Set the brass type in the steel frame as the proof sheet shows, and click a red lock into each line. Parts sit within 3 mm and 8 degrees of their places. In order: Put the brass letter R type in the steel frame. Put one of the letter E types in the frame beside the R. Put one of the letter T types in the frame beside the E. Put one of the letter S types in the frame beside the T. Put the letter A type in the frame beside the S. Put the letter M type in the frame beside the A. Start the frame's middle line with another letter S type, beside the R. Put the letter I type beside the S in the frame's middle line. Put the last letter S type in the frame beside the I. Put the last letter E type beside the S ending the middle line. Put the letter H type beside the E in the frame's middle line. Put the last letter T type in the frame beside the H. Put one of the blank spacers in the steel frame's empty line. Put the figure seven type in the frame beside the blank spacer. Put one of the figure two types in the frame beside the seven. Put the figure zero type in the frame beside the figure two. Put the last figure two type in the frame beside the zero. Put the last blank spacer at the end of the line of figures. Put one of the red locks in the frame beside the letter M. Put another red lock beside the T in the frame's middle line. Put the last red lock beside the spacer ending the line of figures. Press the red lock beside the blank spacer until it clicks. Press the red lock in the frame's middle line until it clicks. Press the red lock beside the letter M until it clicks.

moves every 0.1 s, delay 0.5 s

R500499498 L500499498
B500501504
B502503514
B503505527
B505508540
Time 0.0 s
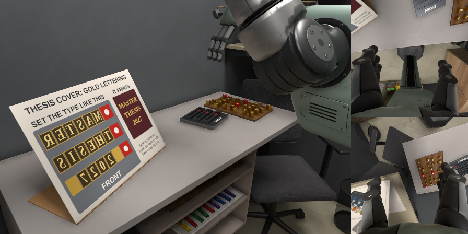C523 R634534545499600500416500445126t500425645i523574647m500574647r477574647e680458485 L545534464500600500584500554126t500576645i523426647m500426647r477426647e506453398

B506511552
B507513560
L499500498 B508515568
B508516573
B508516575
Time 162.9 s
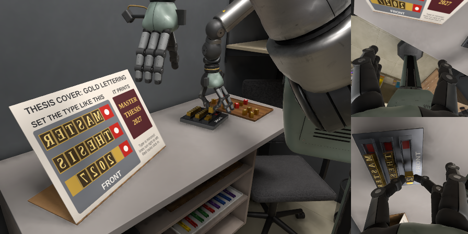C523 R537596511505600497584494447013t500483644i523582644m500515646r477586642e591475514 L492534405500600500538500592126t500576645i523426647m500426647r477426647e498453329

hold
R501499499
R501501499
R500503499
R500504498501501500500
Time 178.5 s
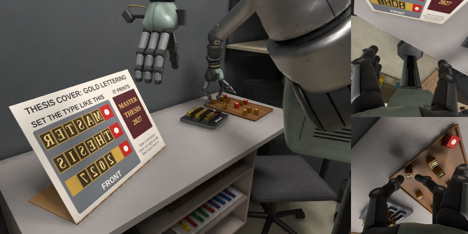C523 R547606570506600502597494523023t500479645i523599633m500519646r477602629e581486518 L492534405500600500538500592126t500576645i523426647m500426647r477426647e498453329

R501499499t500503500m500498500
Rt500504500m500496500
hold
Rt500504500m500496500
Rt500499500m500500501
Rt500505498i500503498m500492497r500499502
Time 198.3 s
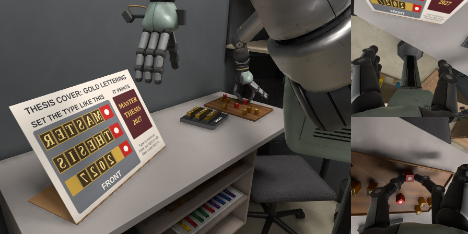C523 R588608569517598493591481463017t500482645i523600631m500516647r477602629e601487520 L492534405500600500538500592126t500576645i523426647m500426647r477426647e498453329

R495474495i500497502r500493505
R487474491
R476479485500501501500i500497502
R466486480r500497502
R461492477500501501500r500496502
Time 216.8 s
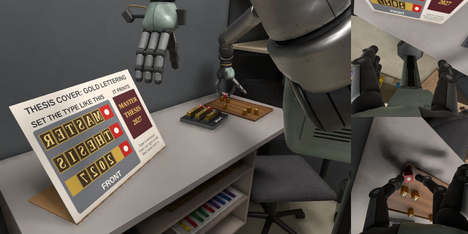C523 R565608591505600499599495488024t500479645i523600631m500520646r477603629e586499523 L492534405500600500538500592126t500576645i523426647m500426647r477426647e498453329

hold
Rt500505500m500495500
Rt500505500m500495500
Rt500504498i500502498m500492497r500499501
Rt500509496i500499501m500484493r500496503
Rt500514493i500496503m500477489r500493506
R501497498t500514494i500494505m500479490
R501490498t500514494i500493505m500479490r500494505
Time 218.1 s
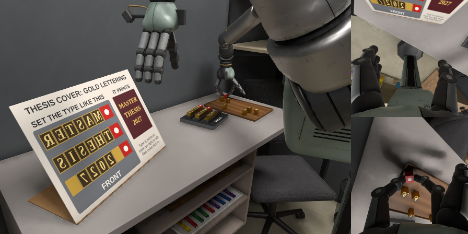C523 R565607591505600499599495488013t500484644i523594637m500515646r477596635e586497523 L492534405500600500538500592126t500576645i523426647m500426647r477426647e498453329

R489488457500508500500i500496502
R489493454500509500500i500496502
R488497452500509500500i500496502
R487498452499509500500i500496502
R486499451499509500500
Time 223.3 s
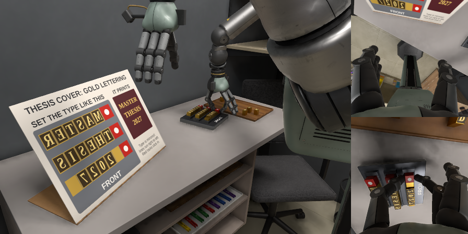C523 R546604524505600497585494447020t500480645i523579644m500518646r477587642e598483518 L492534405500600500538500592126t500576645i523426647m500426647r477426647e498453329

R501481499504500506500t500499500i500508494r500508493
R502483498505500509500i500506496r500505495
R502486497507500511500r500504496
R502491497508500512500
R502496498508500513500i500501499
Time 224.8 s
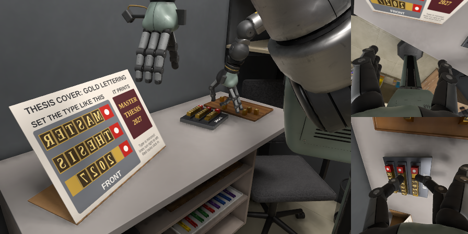C523 R546595524474595517580531450024t500478645i523601630m500520646r477602629e624481512 L492534405500600500538500592126t500576645i523426647m500426647r477426647e498454329

Rt500546484i500432510m500490505r500434512
Rt500530486
Ri500488499m500493500
Rt500515489i500499500m500486498r500487497
Rt500507494i500498493m500475490r500482488
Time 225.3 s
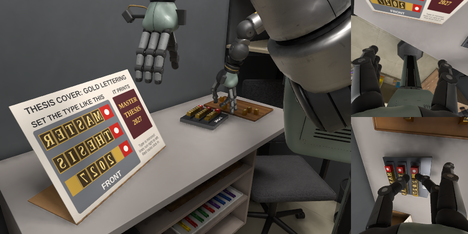C523 R546595524474595517580531449000t500507646i523554655m500519654r477555655e624481512 L492534405500600500538500592126t500576645i523426647m500426647r477426647e498453329

Rt500490501i500496475m500472473r500491473
Rt500483500i500500457m500481457r500499459
Rt500482501i500507463m500487458r500511464
Rt500483503i500510476m500484465
Rt500493499m500494484
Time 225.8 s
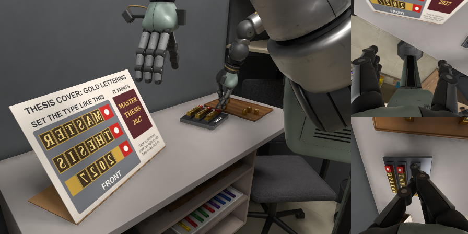C523 R546595524474595517581531449000t500520643i523509656m500530657r477508654e624481512 L492534405500600500538500592126t500576645i523426647m500426647r477426647e498453329

Rt500493501i500503496m500501497r500503497
Rt500495501m500500497
R501503498t500496502m500499496
R501509499t500499501
R501512499t500500501m500499498
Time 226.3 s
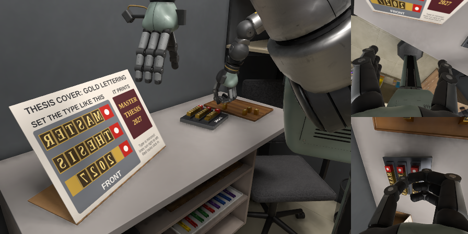C523 R546595524474595517581531449000t500503643i523510610m500513613r477510609e624481512 L492534405500600500538500592126t500576645i523426647m500426647r477426647e498453329

R501512499
R501511499
R501508499t500501501m500499499
R501506498
R502509498500500500500t500501501m500499500
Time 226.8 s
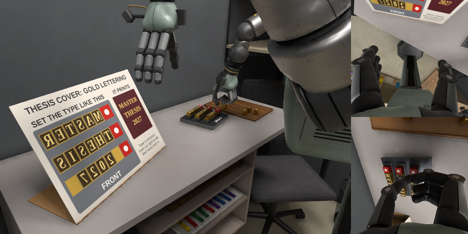C523 R546598524474595517580531449000t500499644i523511609m500513609r477511608e624483514 L492534405500600500538500592126t500576645i523426647m500426647r477426647e498453329

R503510498t500501501
hold
hold
R503505497
R503500497t500500502
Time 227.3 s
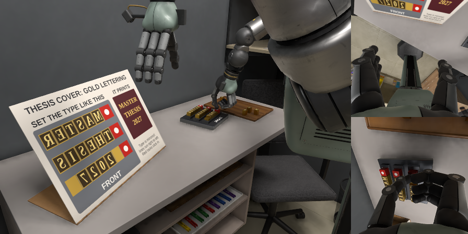C523 R545601524473595518580533450000t500500644i523511609m500512608r477511608e623486515 L492534405500600500538500592126t500576645i523426647m500426647r477426647e498453329

R502495498
R501491498
R496489500
R491490504
R485495509t500500499
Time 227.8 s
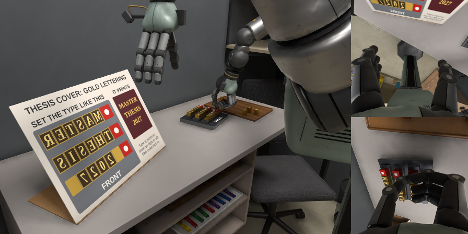C523 R546601524473595517580532450000t500500645i523511609m500511608r477511608e623486515 L492534405500600500538500592126t500576645i523426647m500426647r477426647e498454329

R481499511
R484502509
R490504506
R496505502
R499506499
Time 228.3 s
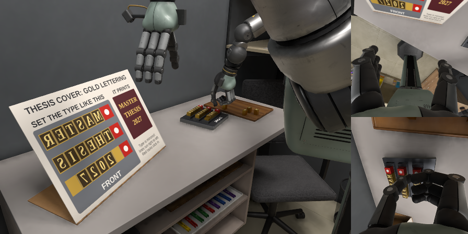C523 R542597526473595517580532450000t500500646i523511609m500511608r477511608e622486515 L492534405500600500538500592126t500576645i523426647m500426647r477426647e498453329

R501506498
R501507499
R502508499
R502510498t500499501
hold
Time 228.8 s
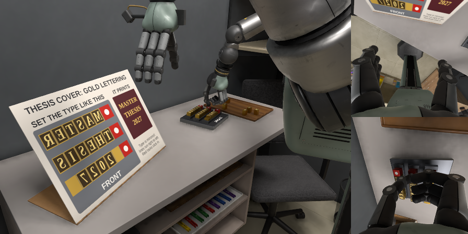C523 R537600530474595517580531450000t500500645i523511609m500511608r477511608e619492519 L492534405500600500538500592126t500576645i523426647m500426647r477426647e498453329

hold
R503504497
R503500497t500497503
R503495498t500497503e499493498
R501490498t500497503
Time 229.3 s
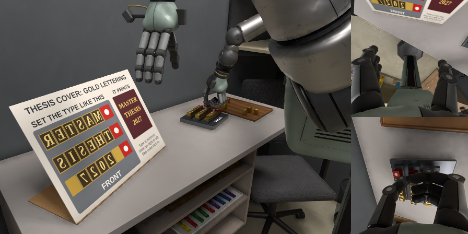C523 R536601530473595518580533450000t500502643i523511609m500511608r477511608e619493520 L492534405500600500538500592126t500576645i523426647m500426647r477426647e498453329

R496489501t500499501
R492491504t500501499
R486495508
R481499511
R484502510
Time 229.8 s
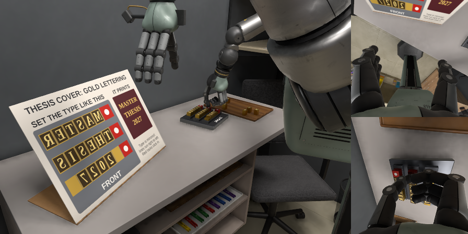C523 R537600530473595517580531450000t500499646i523511609m500511608r477511608e618490519 L492534406500600500538500592126t500576645i523426647m500426647r477426647e498453329

R490504505
R496504501
R500505499
R501506499
R501507499
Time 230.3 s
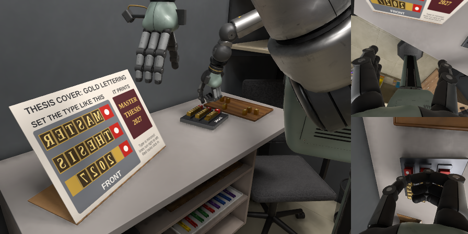C523 R529598535474595517581531450000t500500645i523511609m500511608r477511608e613492521 L492534405500600500538500592126t500576645i523426647m500426647r477426647e498453329

R501508499
R502510499
hold
hold
R503504498
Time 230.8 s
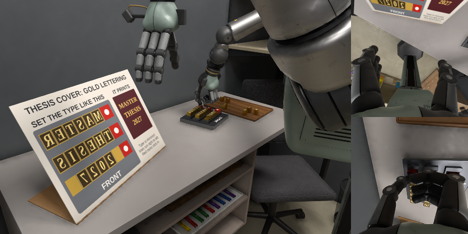C523 R527601535473595517580532450000t500501644i523511609m500511608r477511608e611494522 L492534405500600500538500592126t500576645i523426647m500426647r477426647e498453329

R503498498t500498503
R502487498t500497503
R501475498t500497503
R503468496t500499500
R505467495499500498500t500501499
R509469491497500495500
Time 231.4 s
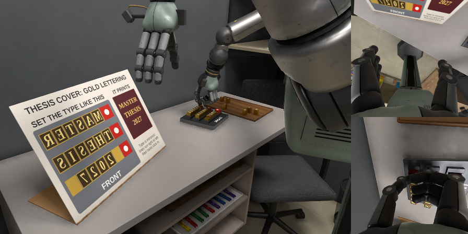C523 R527601535473595517580532450000t500501643i523511609m500511608r477511608e611494522 L492534405500600500538500592126t500576645i523426647m500426647r477426647e498453329

R513471487495500492500
R517472484494500491500
R519473483494500490500
R519474482494500490500
R518477483494500490500
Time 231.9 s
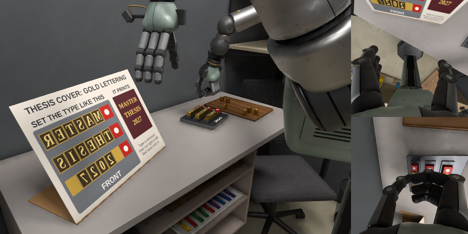C523 R529588534475596516581529449000t500499645i523511609m500511608r477511608e614486518 L492534405500600500538500592126t500576645i523426647m500426647r477426647e498453329

R515482486495500492500
R510487490496500494500
R506492494
hold
R502498498
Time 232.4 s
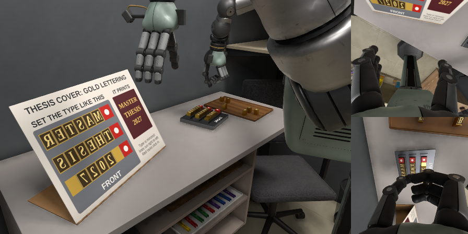C523 R539574525492600505584510447000t500500645i523511609m500511608r477511608e614475512 L492534405500600500538500592126t500576645i523426647m500426647r477426647e498453329

hold
R501499499
hold
Rr500501501
Rt500489504i500504511m500503511r500504511
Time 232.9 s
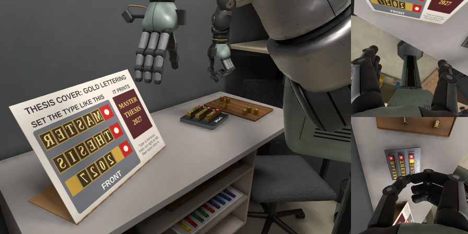C523 R543569522499600500585501447000t500500645i523511609m500511608r477511608e613472510 L492534405500600500538500592126t500576645i523426647m500426647r477426647e498453329

Rt500465508i500520531m500520531r500520531
Rt500445506i500547538m500546538r500546538
Rt500437498i500556526m500556526r500556526
Ri500541509m500540509r500541509
Rt500469492r500519500
Ri500509498m500509498r500509498
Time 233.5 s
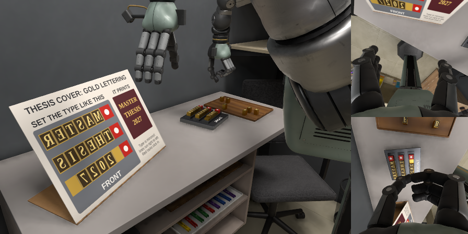C523 R543569522499600500585501447007t500491649i523515621m500515621r477515621e613472510 L492534405500600500538500592126t500576645i523426647m500426647r477426647e498453329

hold
Rr500504499
hold
hold
hold
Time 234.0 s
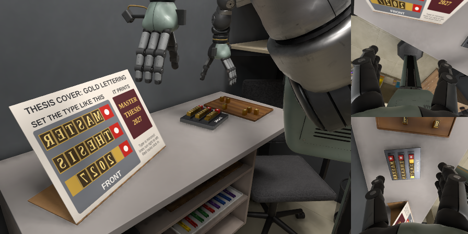C523 R543569522499600500585501447124t500427647i523570647m500570647r477570647e613472510 L492534405500600500538500592126t500576645i523426647m500426647r477426647e498453329

hold
hold
hold
hold
hold
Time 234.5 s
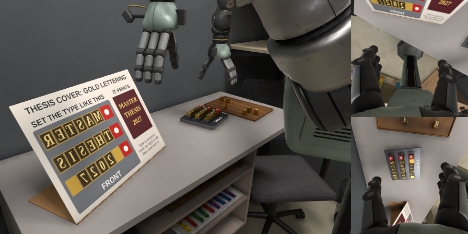C523 R543569522499600500585501447126t500425645i523574647m500574646r477574646e613472510 L492534405500600500538500592126t500576645i523426647m500426647r477426647e498453329

hold
hold
hold
hold
hold
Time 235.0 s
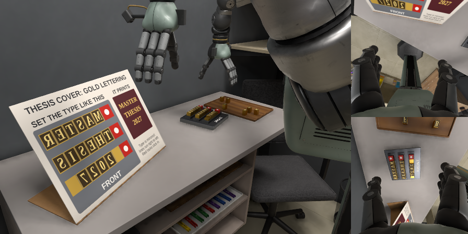C523 R543569522499600500585501447126t500424645i523574647m500574646r477574646e613472510 L492534405500600500538500592126t500576645i523426647m500426647r477426647e498453329

done
